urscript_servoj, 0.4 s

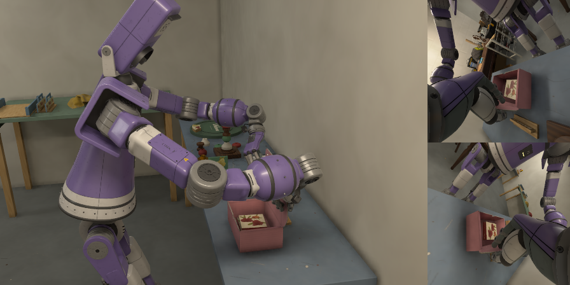R joints 67 43 -53 68 108 -88 -128, 497 -202 978, 33 32 -89, -70 71 0, 12, tips 15 29 124, 24 52 126, 6 60 126, -10 40 66. L joints 70 35 -61 74 106 -78 -117, 497 93 979, 33 -32 -89, 70 71 0, 16, tips 15 -27 125, 24 -57 125, 7 -60 125, -10 -40 66. Torso joints 521. Base. Camera 113 -1343 1624, 14 93 -34, 99 -16 -3
servoj([1.1675, 0.7464, -0.9292, 1.1813, 1.8765, -1.5296, -2.2341]) # right
rq_move(224) # right
set_thumb([0.015, 0.029, 0.124]) # right
set_index([0.024, 0.052, 0.126]) # right
set_middle([0.006, 0.060, 0.126]) # right
set_ring([-0.010, 0.040, 0.066]) # right
servoj([1.2237, 0.6151, -1.0680, 1.2933, 1.8523, -1.3562, -2.0336]) # left
rq_move(213) # left
set_thumb([0.015, -0.027, 0.125]) # left
set_index([0.024, -0.057, 0.125]) # left
set_middle([0.007, -0.060, 0.125]) # left
set_ring([-0.010, -0.040, 0.066]) # left
set_torso([0.521])
set_base([0.000, 0.000, 0.0000])

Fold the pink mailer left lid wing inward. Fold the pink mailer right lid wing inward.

servoj([1.1025, 0.8345, -0.9192, 1.3995, 1.8361, -1.3863, -1.9810]) # right
rq_move(255) # right
set_thumb([0.016, 0.037, 0.123]) # right
set_index([0.023, 0.050, 0.124]) # right
set_middle([0.006, 0.054, 0.124]) # right
set_ring([-0.010, 0.040, 0.062]) # right
servoj([1.1916, 0.6825, -1.0828, 1.4824, 1.7683, -1.2267, -1.7662]) # left
rq_move(233) # left
set_thumb([0.016, -0.035, 0.124]) # left
set_index([0.023, -0.053, 0.125]) # left
set_middle([0.007, -0.058, 0.125]) # left
set_ring([-0.010, -0.040, 0.065]) # left
set_base([0.000, 0.000, -0.0001])
